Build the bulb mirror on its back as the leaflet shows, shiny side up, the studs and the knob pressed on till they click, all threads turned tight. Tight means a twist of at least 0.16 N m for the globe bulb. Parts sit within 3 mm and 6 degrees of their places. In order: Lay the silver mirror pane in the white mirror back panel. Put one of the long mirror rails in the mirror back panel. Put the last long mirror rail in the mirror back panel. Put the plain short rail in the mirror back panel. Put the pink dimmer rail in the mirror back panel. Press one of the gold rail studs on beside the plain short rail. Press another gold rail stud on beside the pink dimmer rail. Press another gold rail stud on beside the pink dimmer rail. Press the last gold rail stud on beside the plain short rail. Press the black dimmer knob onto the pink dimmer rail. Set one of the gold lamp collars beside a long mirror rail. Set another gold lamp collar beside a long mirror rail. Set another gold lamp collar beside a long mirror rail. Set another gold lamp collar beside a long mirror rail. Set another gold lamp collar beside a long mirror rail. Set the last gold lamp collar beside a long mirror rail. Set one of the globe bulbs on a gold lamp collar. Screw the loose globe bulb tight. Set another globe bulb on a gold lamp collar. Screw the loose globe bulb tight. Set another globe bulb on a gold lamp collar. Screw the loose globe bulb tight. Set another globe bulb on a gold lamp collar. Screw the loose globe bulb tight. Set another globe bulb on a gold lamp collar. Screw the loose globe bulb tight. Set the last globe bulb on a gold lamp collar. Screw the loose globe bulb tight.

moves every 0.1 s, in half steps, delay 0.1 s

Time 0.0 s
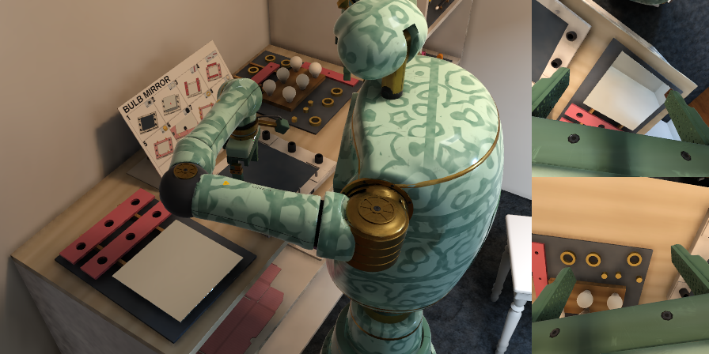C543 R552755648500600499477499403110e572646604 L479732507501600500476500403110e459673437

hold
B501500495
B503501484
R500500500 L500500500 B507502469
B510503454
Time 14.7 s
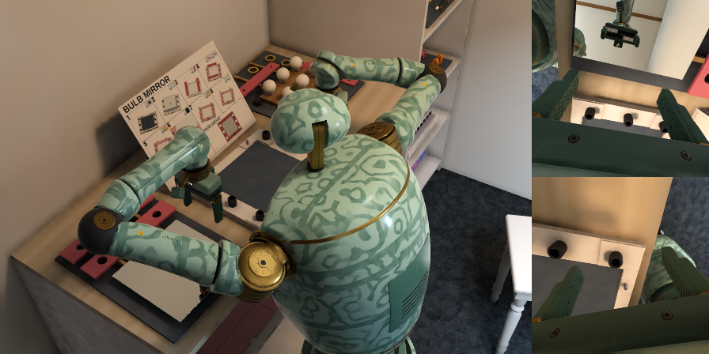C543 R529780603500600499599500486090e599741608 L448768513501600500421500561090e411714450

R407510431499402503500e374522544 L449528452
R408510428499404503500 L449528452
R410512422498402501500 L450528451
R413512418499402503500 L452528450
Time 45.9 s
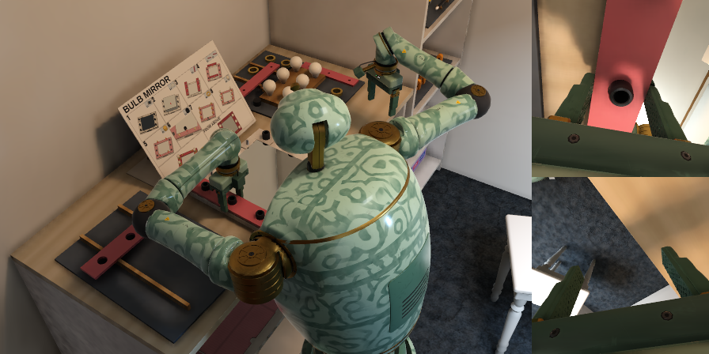C543 R575779631500600500449500586090e626741582 L463803556500600501561499579057e422751495

L499506506499498498500
L500504507499494498500
L500506504
L501504502500496500500
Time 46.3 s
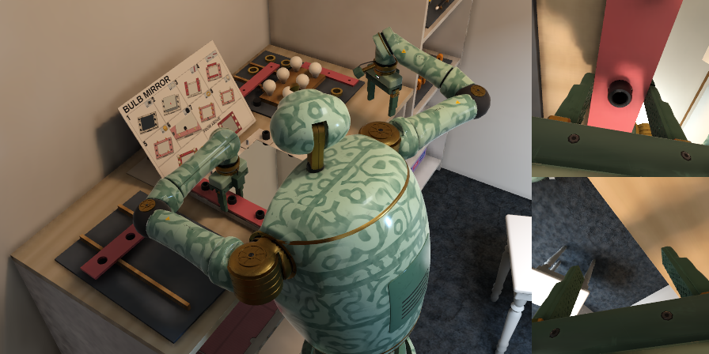C543 R575779631500600500449500586090e625741582 L463803556501600500561500579057e423751496

L502504499500502500500
L500504500500504500500
L498504501
hold
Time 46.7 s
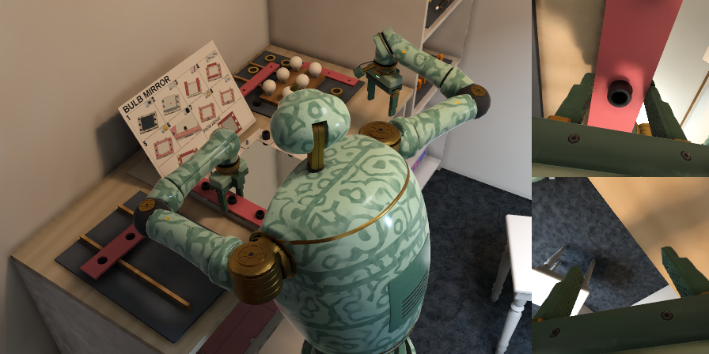C543 R575779631500600500449500586090e625741582 L463803556501600500562500579057e423751496

L494504499
L493506500
L493504500
L491504501
L488506503
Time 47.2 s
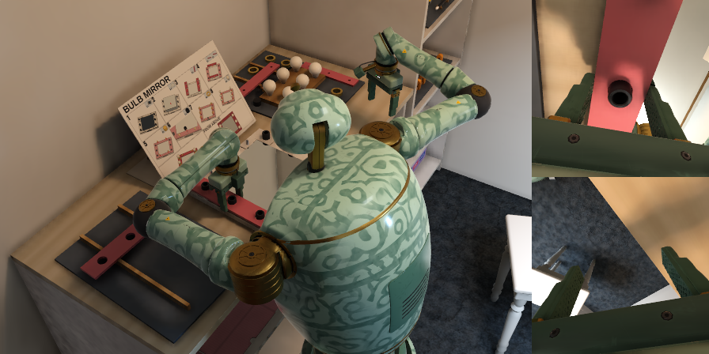C543 R575779631500600500449500586090e626741582 L462803556501600500562500578057e423751496

L485506502
hold
L491506501
L494506499501500502500
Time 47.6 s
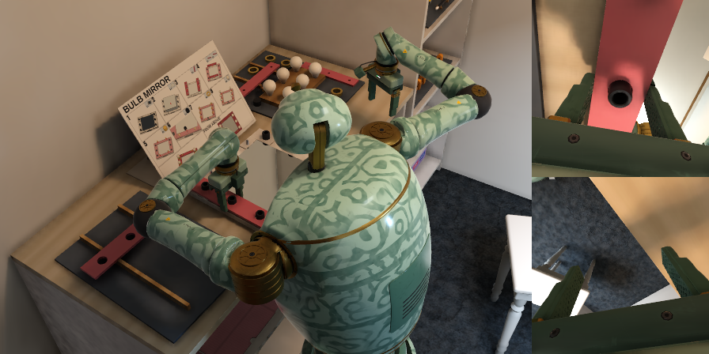C543 R575779631500600500449500586090e626741582 L462803556502600499562499578057e423751495

L497500499500500500500
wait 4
L500498500
hold
hold
hold
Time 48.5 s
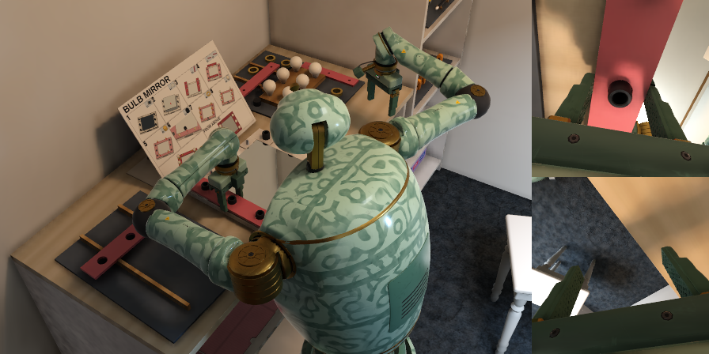C543 R575779631500600500449500586090e625741582 L462803556502600499562500578057e423751496

L499500498500500500515
hold
L500500500
L500500500
hold
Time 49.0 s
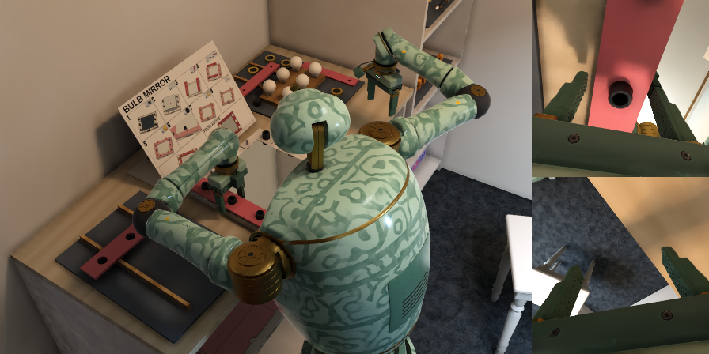C543 R575779631500600500449500586090e625741582 L462803556502600499562500578072e423751495

hold
L500498500
L500486500
L500470500
L502448499
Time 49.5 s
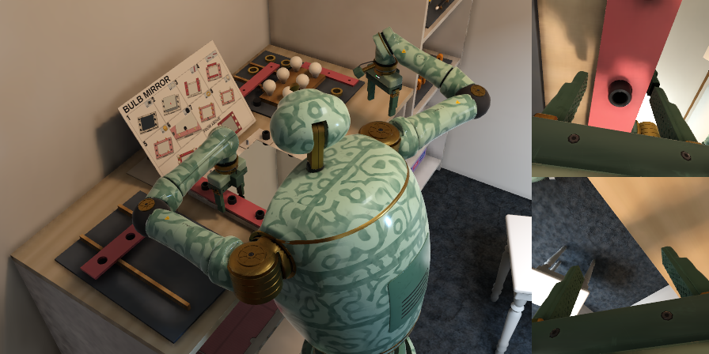C543 R575779631500600500449500586090e625741582 L462801556502600499562500578072e423750496

L502430499501500502500
L501422497
L501426497
L500438500
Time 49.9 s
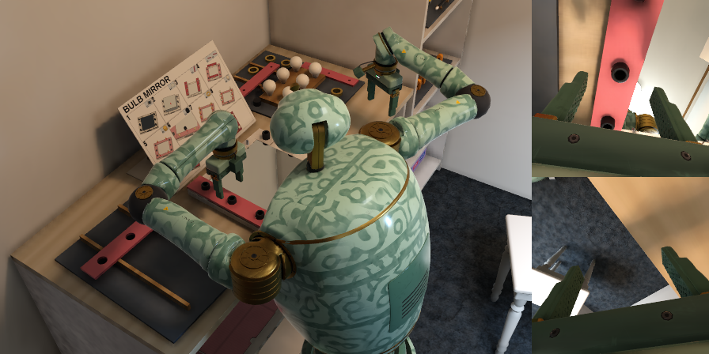C543 R575779631500600500449500586090e625741582 L462787556501600500562500578072e422740496

L500454500
L502474499501500502500
L502484499
hold
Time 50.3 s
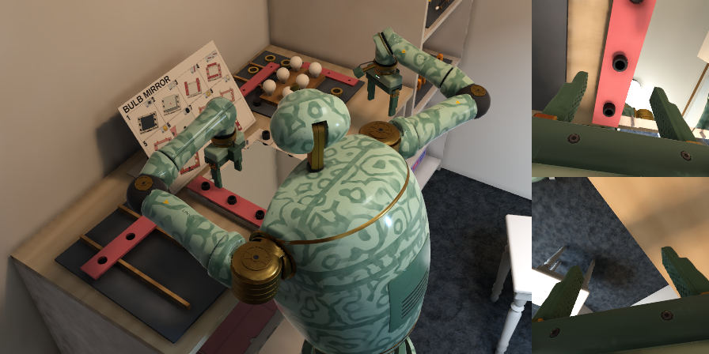C543 R575779631500600500449500586090e625741582 L462778556500600500562500578072e423732496

hold
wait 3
L499500498
L498500497
hold
